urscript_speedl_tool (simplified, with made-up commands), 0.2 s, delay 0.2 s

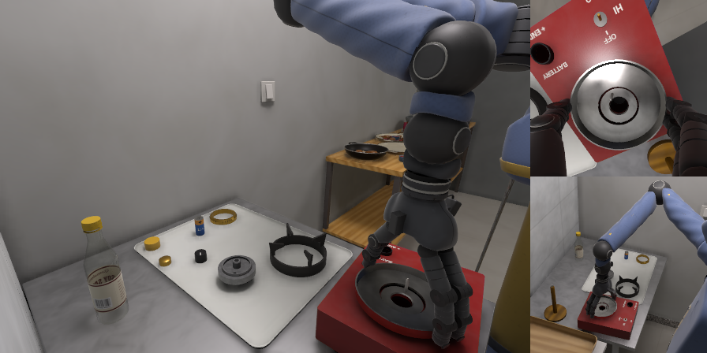R 232 340 378, 0 100 1, 34 1 -94, 148, tips 0 -87 178, 15 83 179, -15 84 178. Base. Camera 446, 0 33 94, 100 1 0

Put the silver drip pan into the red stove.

speedl(in_tool([0.001, -0.001, 0.009, 0.00, 0.00, 0.00]), a=5)
rq_move(32)
set_thumb([0.000, 0.000, 0.000])
set_index([0.000, 0.000, 0.000])
set_middle([0.000, 0.000, 0.000])
set_base([0.000, 0.000, 0.00])
